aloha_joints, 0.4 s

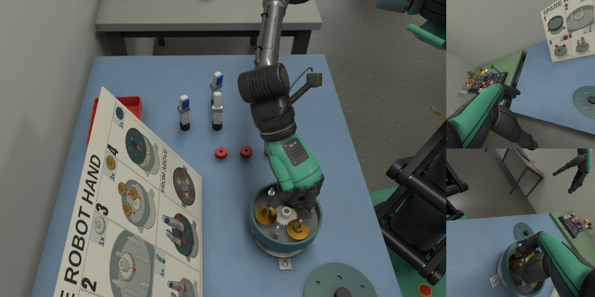R joints 97 62 -90 101 116 -62 -54, 497 -178 89, 3 -1 -100, 9 100 0, 10, tips 15 34 124, 24 59 125, 7 59 126, -10 42 56, -22 42 51. L joints 86 49 -51 112 60 -98 50, 543 178 241, 0 0 -100, -100 0 0, 96, tips 15 12 123, 21 -106 124, 4 -106 125, -12 -107 122, -28 -104 102. Torso joints 195. Base. Camera 849 8 686, -42 -46 -78, -75 66 2
[1.506, 0.851, -0.888, 1.953, 1.041, -1.707, 0.867, 1.00, 0.015, 0.012, 0.123, 0.021, -0.106, 0.124, 0.004, -0.106, 0.125, -0.012, -0.107, 0.122, -0.028, -0.104, 0.102, 1.699, 1.089, -1.564, 1.771, 2.023, -1.089, -0.944, 0.10, 0.015, 0.034, 0.124, 0.024, 0.059, 0.125, 0.007, 0.059, 0.126, -0.010, 0.042, 0.056, -0.022, 0.042, 0.051, 0.195, 0.000, 0.000, 0.000]

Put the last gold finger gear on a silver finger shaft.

[1.505, 0.851, -0.888, 1.953, 1.040, -1.705, 0.867, 1.00, 0.015, 0.012, 0.123, 0.021, -0.106, 0.124, 0.004, -0.106, 0.125, -0.012, -0.107, 0.122, -0.028, -0.104, 0.102, 1.782, 1.091, -1.575, 1.807, 2.006, -1.082, -0.795, 0.21, 0.015, 0.027, 0.124, 0.024, 0.066, 0.125, 0.007, 0.067, 0.126, -0.010, 0.041, 0.058, -0.022, 0.040, 0.055, 0.195, 0.000, 0.000, 0.000]
